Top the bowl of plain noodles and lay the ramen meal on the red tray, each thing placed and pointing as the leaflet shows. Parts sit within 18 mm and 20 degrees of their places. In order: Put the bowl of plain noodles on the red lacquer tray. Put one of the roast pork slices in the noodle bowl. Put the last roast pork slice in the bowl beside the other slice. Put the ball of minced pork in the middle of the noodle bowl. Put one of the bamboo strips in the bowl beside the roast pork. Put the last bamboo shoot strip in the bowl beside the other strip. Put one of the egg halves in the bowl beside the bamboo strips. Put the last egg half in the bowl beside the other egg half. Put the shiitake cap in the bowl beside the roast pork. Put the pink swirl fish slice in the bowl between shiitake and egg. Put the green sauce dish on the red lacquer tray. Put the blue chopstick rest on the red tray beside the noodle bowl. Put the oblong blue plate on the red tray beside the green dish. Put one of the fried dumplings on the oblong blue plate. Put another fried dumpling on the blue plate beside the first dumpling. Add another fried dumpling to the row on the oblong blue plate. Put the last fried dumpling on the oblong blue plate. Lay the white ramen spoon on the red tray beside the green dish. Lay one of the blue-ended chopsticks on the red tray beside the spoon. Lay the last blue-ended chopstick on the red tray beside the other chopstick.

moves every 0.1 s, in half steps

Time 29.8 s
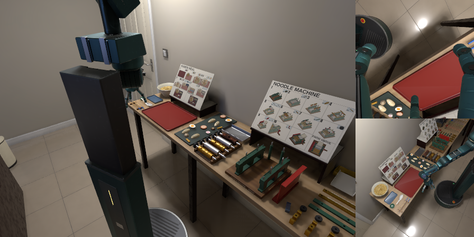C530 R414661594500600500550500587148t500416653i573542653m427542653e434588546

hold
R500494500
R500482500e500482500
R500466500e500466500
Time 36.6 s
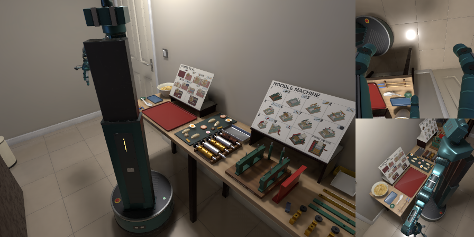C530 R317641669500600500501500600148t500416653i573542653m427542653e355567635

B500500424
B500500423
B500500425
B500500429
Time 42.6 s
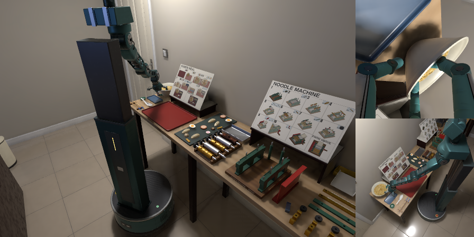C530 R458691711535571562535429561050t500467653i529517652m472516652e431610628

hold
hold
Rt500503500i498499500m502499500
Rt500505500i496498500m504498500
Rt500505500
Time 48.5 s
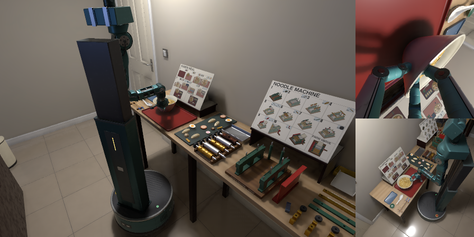C530 R466689626504567574504426567001t500485652i505503651m495503651e406634563

Rt500516491i485491488m516491487
Rt500499497i504502497m497502497
R500502500500502500500t500488500i518510501m483510501
Rt500486501i520512502m480512502
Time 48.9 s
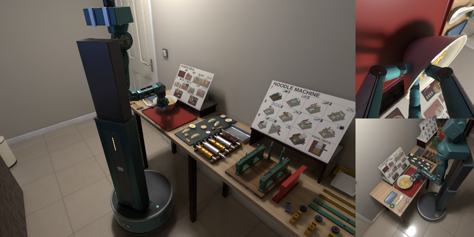C530 R466689627504569572504427569009t500482651i509505649m491505650e407634563

Rt500487502i519511504m480511503
Rt500495501i508505502m492505501
Ri502501500m499501500
Rt500501500i499499500
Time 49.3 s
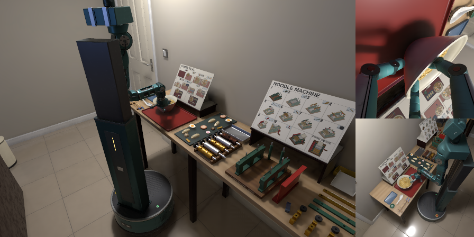C530 R466689626505569572504427569043t500471653i526515653m474515652e407634563

hold
hold
R499486490
R497470480t500498500i502501500m498501500
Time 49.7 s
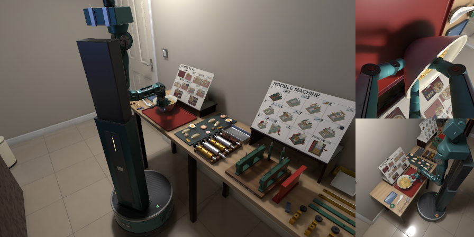C530 R466688626505569572504427569041t500471653i525514653m475514652e407634563

R498456475t500492500i507504500m493504500
R496452476t500491500i508504500m492504500
R485468486
R474490499
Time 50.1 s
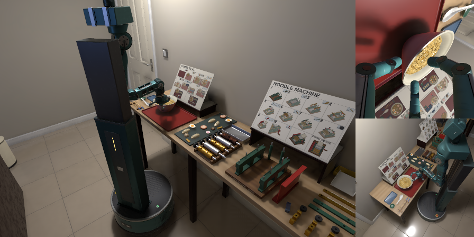C530 R465680621505569572504427569055t500464653i531518653m469518652e403633562

R480500503
hold
hold
hold
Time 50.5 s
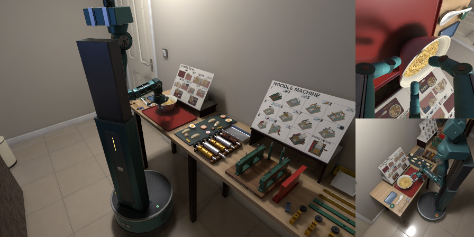C530 R462680621505569572504427569059t500462653i533519653m467519652e402633561

B501500497
B504500489
B509500477
B514500465
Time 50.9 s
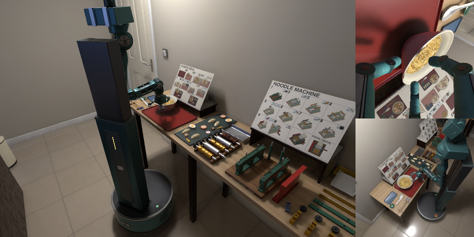C530 R466680621508569572507427568059t500462653i533519653m467519652e403633563

B518499453
B522499443
R503500501 B525499436
R502500499 B528498430
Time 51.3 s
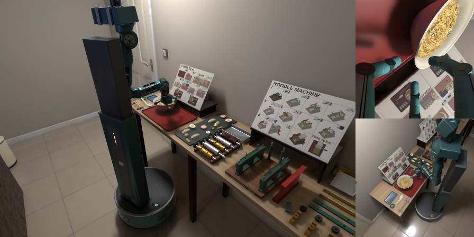C530 R482680619520569570519427566059t500462653i533519653m467519652e409633572

B529498424
R502500499 B530498422
B531498422
B531498422
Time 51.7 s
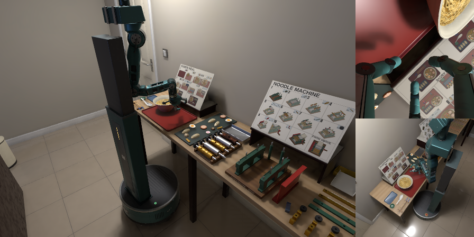C530 R502680612536569563533427560059t500462653i533519653m467519652e420633582

B529498425
B527498430
B524498438
B521498447
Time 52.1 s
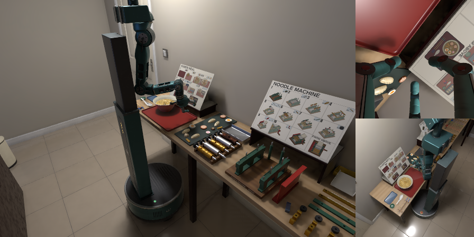C530 R518680602548569555545428552059t500462653i533519653m467519652e432633590

B517499457
B513499468
B509499479
B504499490
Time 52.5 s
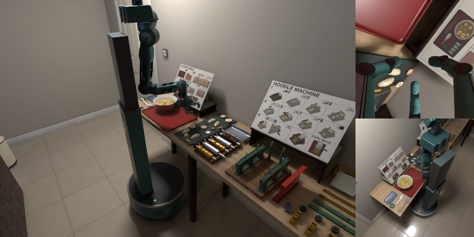C530 R525680596552569550549428548059t500462653i533519653m467519652e439633592

R498500501 B501499490
B500499476
B500499457
B499499444
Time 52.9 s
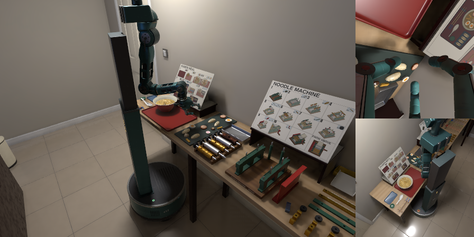C530 R525680589557569545553427544059t500462653i533519653m467519652e440633592

R501500497 B499499436
B500499435
B500499441
B500499454
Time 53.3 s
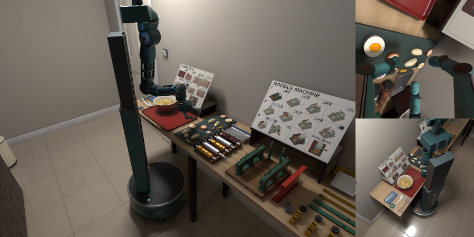C530 R526680573564569535560427533059t500462653i533519653m467519652e442633592

R501500502 B500499470
hold
R501500502
hold
